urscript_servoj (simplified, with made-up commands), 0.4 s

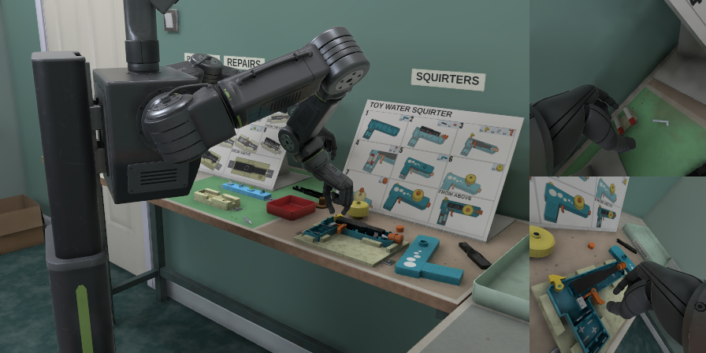R joints 113 6 -130 109 76 -77 144, 475 -46 878, 0 0 -100, 76 -65 0, 6, tips 13 26 104, 13 53 105, 6 36 62, -9 34 55, -18 33 50. L joints 99 49 -119 77 67 -46 61, 652 357 886, 0 0 -100, -95 -31 0, 38, tips 13 -5 104, 13 -74 105, 5 -37 62, -8 -34 55, -18 -33 50. Torso joints 676. Base. Camera -129 -1103 1323, 35 89 -29, 93 -37 -1
right: servoj([1.9762, 0.1003, -2.2624, 1.9026, 1.3293, -1.3426, 2.5113])
right: rq_move(235)
right: set_thumb([0.013, 0.026, 0.104])
right: set_index([0.013, 0.053, 0.105])
right: set_middle([0.006, 0.036, 0.062])
right: set_ring([-0.009, 0.034, 0.055])
right: set_little([-0.018, 0.033, 0.050])
left: servoj([1.7365, 0.8572, -2.0816, 1.3463, 1.1767, -0.8086, 1.0668])
left: rq_move(135)
left: set_thumb([0.013, -0.005, 0.104])
left: set_index([0.013, -0.074, 0.105])
left: set_middle([0.005, -0.037, 0.062])
left: set_ring([-0.008, -0.034, 0.055])
left: set_little([-0.018, -0.033, 0.050])
set_torso([0.676])
set_base([0.000, 0.000, 0.0000])

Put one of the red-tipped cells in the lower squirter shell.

right: servoj([1.9759, 0.1001, -2.2622, 1.9031, 1.3291, -1.3428, 2.5123])
right: rq_move(236)
right: set_thumb([0.012, 0.025, 0.104])
right: set_index([0.012, 0.053, 0.105])
right: set_middle([0.006, 0.036, 0.063])
left: servoj([1.6200, 0.7361, -2.0280, 1.0324, 1.3199, -0.7183, 0.8576])
left: set_little([-0.018, -0.033, 0.049])
set_base([0.000, 0.000, 0.0001])
